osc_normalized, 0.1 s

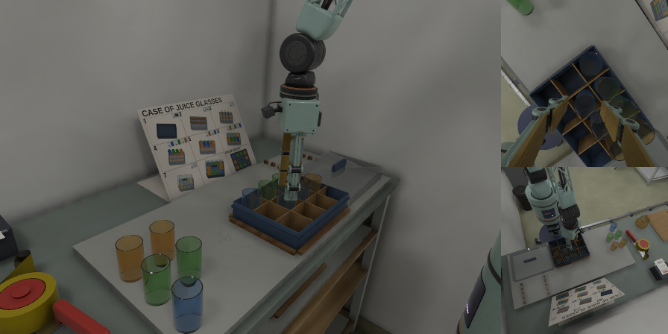R 607 98 969, 0 0 -100, 71 -71 0, 76. Camera 202 780 1363, 57 -72 -40, -77 -64 5

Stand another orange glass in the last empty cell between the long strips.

[0.039, 0.110, 0.033, 0.000, 0.000, 0.000, 0.13]
